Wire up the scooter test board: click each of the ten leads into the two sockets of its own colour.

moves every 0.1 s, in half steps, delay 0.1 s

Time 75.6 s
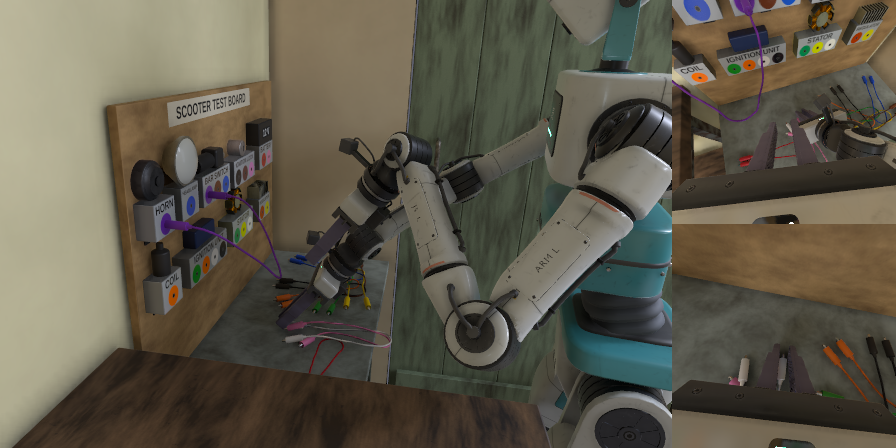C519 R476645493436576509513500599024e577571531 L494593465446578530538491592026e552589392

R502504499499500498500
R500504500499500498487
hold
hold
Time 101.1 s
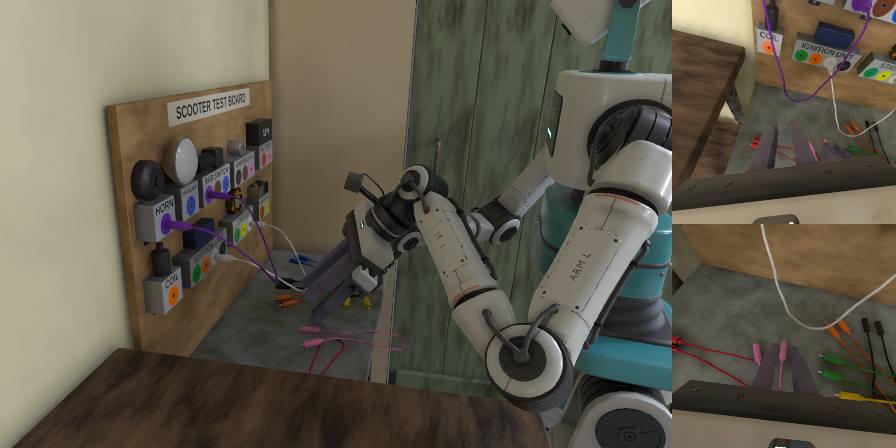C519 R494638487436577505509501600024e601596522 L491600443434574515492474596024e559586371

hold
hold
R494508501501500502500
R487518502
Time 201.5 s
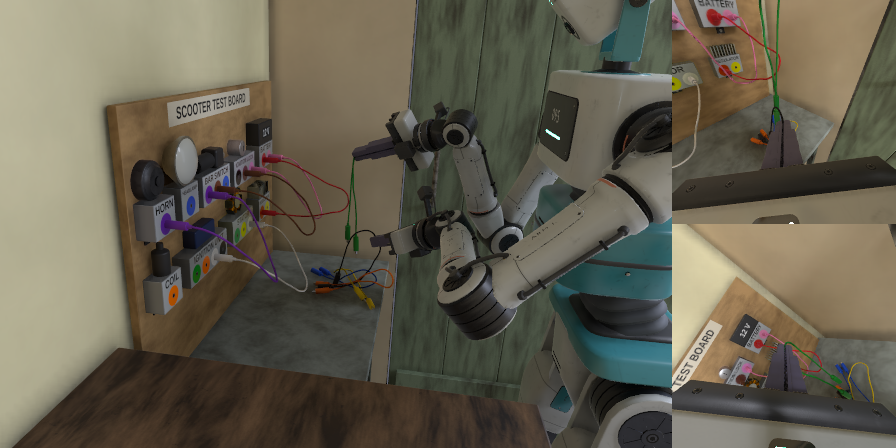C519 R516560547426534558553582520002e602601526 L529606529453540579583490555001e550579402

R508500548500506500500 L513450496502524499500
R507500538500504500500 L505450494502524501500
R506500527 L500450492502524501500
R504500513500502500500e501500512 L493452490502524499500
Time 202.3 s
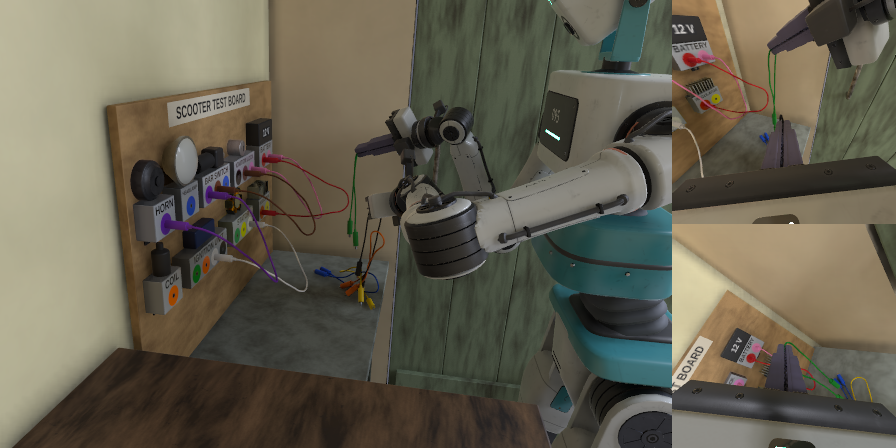C519 R518560556428534560554582518002e603601530 L527586525483538591597489523001e535550390

L483472491500512500500
L490484495
L498496499500502500500
L500500500
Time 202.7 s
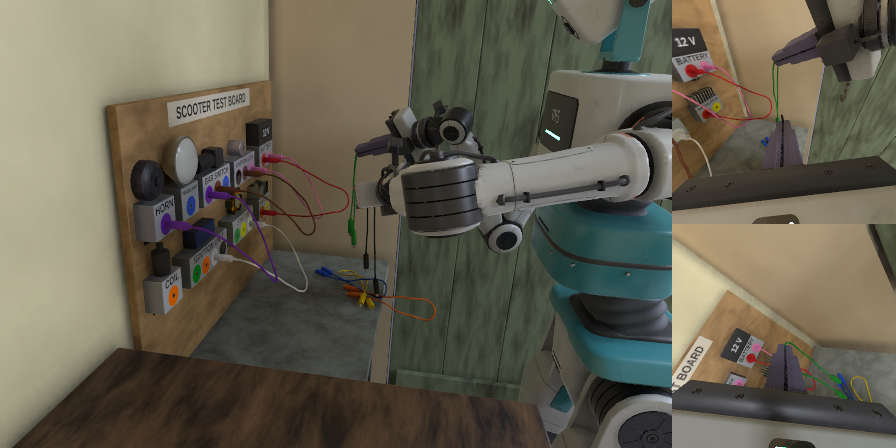C519 R518560556428534560554582518002e603601530 L525581524488537592598489517001e533541389

hold
hold
hold
L500500500
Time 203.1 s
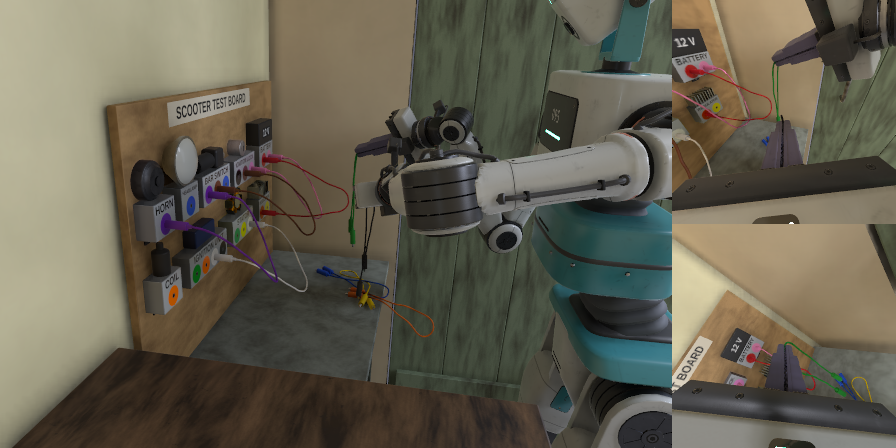C519 R518560556428534560554582518002e603601530 L525582524488537592598489517001e533541389

hold
hold
hold
hold
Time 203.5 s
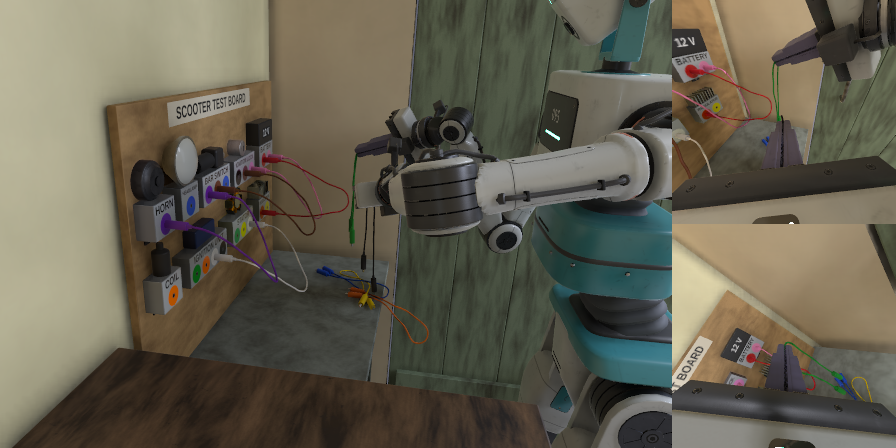C519 R518560556428534560554582518002e603601530 L525582524488537592598489517001e533541389

hold
hold
hold
hold
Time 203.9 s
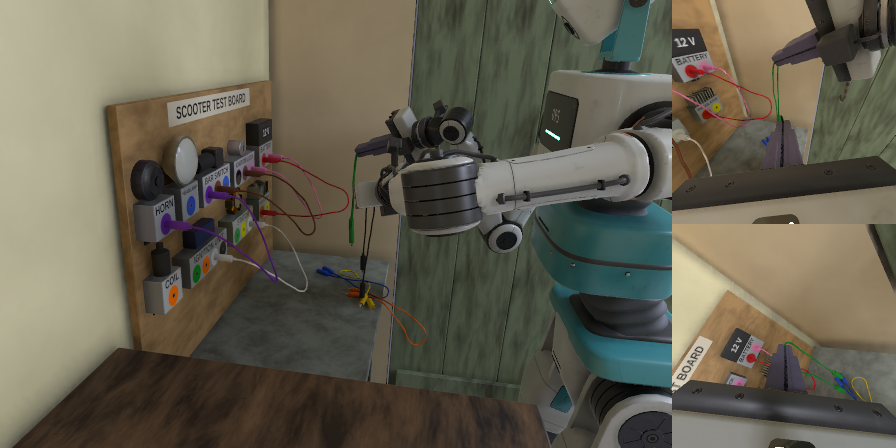C519 R518560556428534560554582518002e603601530 L525582524488537592598489517001e533541389

hold
hold
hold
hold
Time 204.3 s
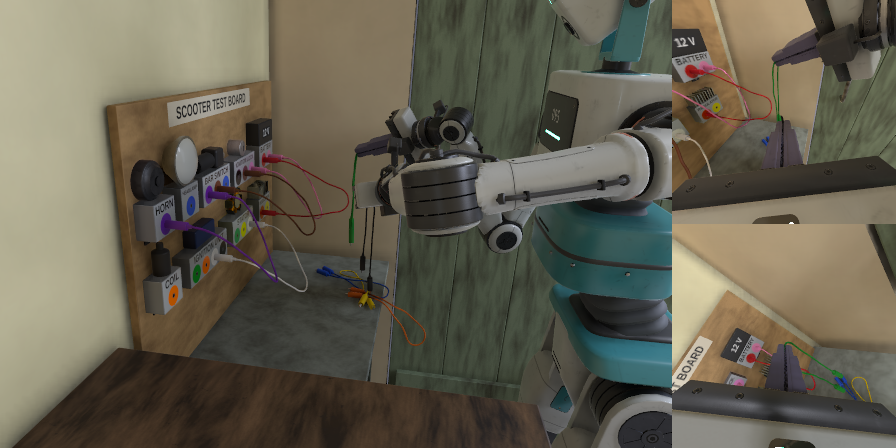C519 R518560556428534560554582518002e603601530 L525582524488537592598489517001e533541389

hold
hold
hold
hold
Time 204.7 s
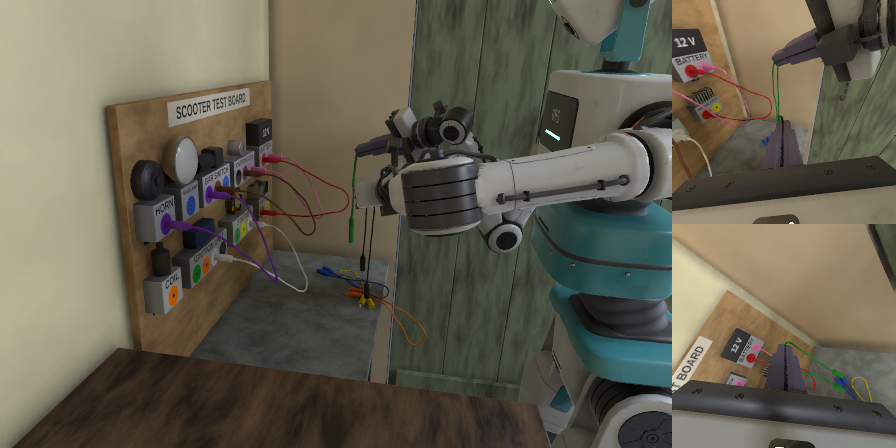C519 R518560556428534560554582518002e603601530 L525582524488537592598489517001e533541389

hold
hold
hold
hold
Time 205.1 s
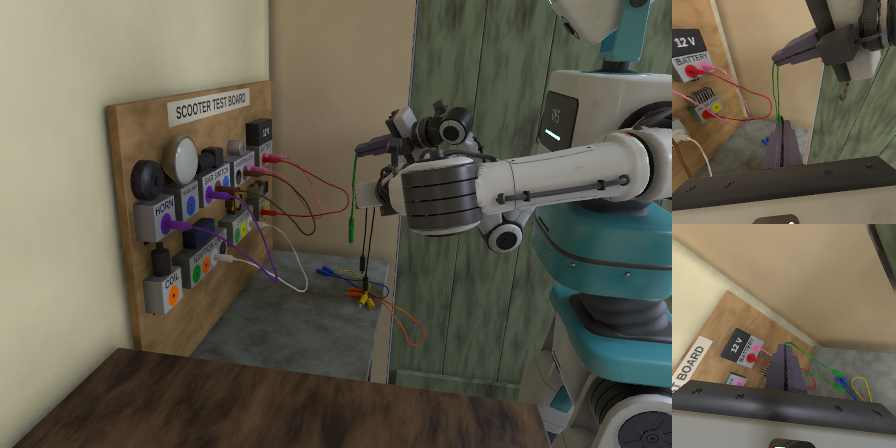C519 R518560556428534560554582518002e603601530 L525582524488537592598489517001e533541389

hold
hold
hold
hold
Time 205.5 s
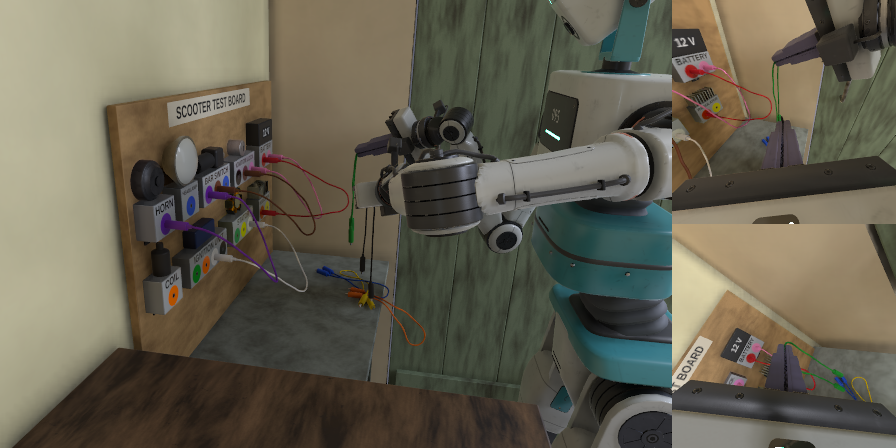C519 R518560556428534560554582518002e603601530 L525582524488537592598489517001e533541389

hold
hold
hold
R499502496500498500500 L496500495
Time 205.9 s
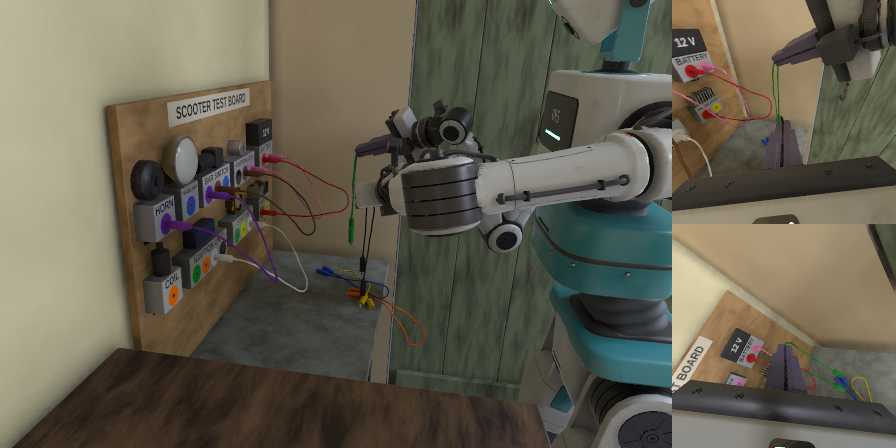C519 R518560556428534560554582518002e603601530 L525582524488537592598489517001e533541389

R495504489502496499500 L495502489498498501500
R492506481503496497500 L490502480495496504500e500484485
R490508474505494494500 L485502469493496504500
R485512463504490493500 L480502460492494502500
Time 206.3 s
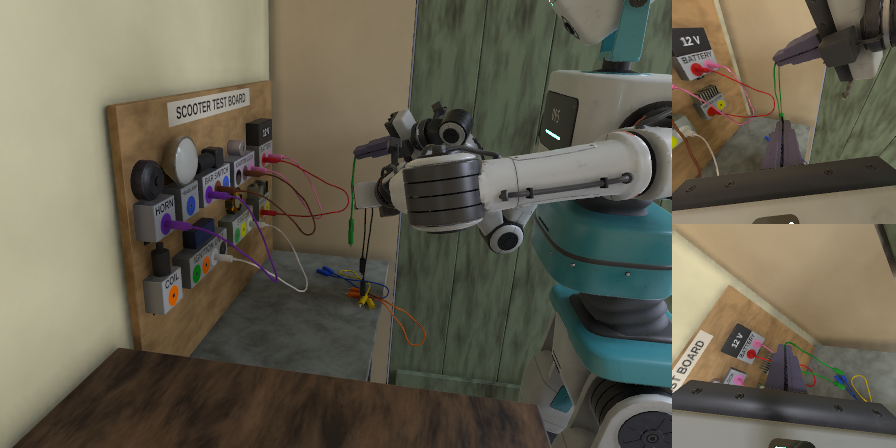C519 R516561552426534558555581522002e604601529 L522582520485540590598492520001e533537386

R480514454505488490500 L475502451490492503500
R477518444507484489500 L468504441489492505500
R475522437507482488500e489498493 L464504434487490506500
R473524429509482487500e485496490 L461506426483490505500
